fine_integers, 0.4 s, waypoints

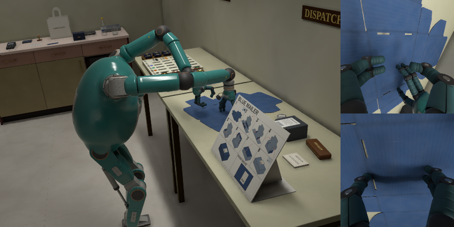R 649 -103 18, 0 1 -100, -36 93 1, 115, tips 0 -67 145, 12 65 147, -12 65 147. L 552 -6 69, 50 19 -84, 79 30 54, 46, tips 0 32 130, 12 -31 131, -12 -31 131. Base. Camera 137 -1888 879, 9 91 -41, 99 -13 -9
64878,-10300,1784,-5822,30845,89,11501,0,-6692,14527,1152,6498,14669,-1151,6539,14656,55189,-628,6890,15507,22601,6564,4628,0,3229,12962,1151,-3124,13061,-1151,-3094,13095,0,0,0

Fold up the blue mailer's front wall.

64996,-10310,858,-5674,30811,-367,11168,0,-6609,14586,1151,6096,14801,-1151,6588,14669,51619,-2187,5712,15693,22978,6037,2912,0,2404,12979,1152,-2175,13064,-1152,-2145,13098,14,-4,2
